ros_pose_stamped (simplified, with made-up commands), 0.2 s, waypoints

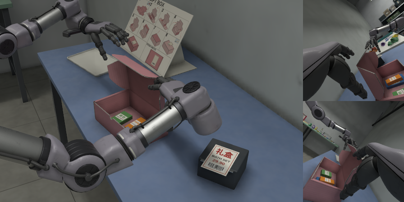R 642 -166 197, 13 65 -75, 14 74 66, 96, tips 15 -12 123, 26 105 124, 5 106 125, -16 106 122, -40 102 103. L 688 171 235, 16 -69 -71, -16 69 -71, 96, tips 15 12 123, 26 -106 124, 5 -106 126, -16 -106 122, -40 -101 104. Base. Camera 57 -878 802, 51 66 -54, 79 -61 0
right_pose: {position: {x: 0.6417, y: -0.1658, z: 0.1970}, orientation: {x: 0.090, y: 0.931, z: 0.352, w: 0.037}}
right_gripper: {position: 0.0960}
right_thumb: {thumb_x: 0.0151, thumb_y: -0.0121, thumb_z: 0.1231}
right_index: {index_x: 0.0259, index_y: 0.1053, index_z: 0.1245}
right_middle: {middle_x: 0.0050, middle_y: 0.1062, middle_z: 0.1254}
right_ring: {ring_x: -0.0161, ring_y: 0.1064, ring_z: 0.1221}
right_little: {little_x: -0.0398, little_y: 0.1024, little_z: 0.1030}
left_pose: {position: {x: 0.6883, y: 0.1713, z: 0.2348}, orientation: {x: -0.104, y: 0.918, z: -0.380, w: 0.043}}
left_gripper: {position: 0.0960}
left_thumb: {thumb_x: 0.0152, thumb_y: 0.0122, thumb_z: 0.1230}
left_index: {index_x: 0.0260, index_y: -0.1058, index_z: 0.1241}
left_middle: {middle_x: 0.0050, middle_y: -0.1060, middle_z: 0.1256}
left_ring: {ring_x: -0.0161, ring_y: -0.1064, ring_z: 0.1221}
left_little: {little_x: -0.0395, little_y: -0.1011, little_z: 0.1037}
base: {forward: 0.0000, left: 0.0000, turn_left: 0.000}

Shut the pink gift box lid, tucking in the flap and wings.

right_pose: {position: {x: 0.6910, y: -0.1509, z: 0.2339}, orientation: {x: 0.087, y: 0.920, z: 0.379, w: 0.037}}
right_thumb: {thumb_x: 0.0154, thumb_y: -0.0124, thumb_z: 0.1232}
right_index: {index_x: 0.0261, index_y: 0.1050, index_z: 0.1246}
right_middle: {middle_x: 0.0050, middle_y: 0.1060, middle_z: 0.1254}
right_ring: {ring_x: -0.0159, ring_y: 0.1064, ring_z: 0.1221}
right_little: {little_x: -0.0400, little_y: 0.1023, little_z: 0.1031}
left_pose: {position: {x: 0.6876, y: 0.1729, z: 0.2340}, orientation: {x: -0.106, y: 0.918, z: -0.379, w: 0.043}}
left_gripper: {position: 0.0954}
left_thumb: {thumb_x: 0.0154, thumb_y: 0.0126, thumb_z: 0.1227}
left_index: {index_x: 0.0258, index_y: -0.1069, index_z: 0.1240}
left_middle: {middle_x: 0.0050, middle_y: -0.1061, middle_z: 0.1256}
left_ring: {ring_x: -0.0160, ring_y: -0.1060, ring_z: 0.1221}
left_little: {little_x: -0.0399, little_y: -0.1018, little_z: 0.1033}
base: {forward: 0.0001, left: 0.0004, turn_left: 0.000}
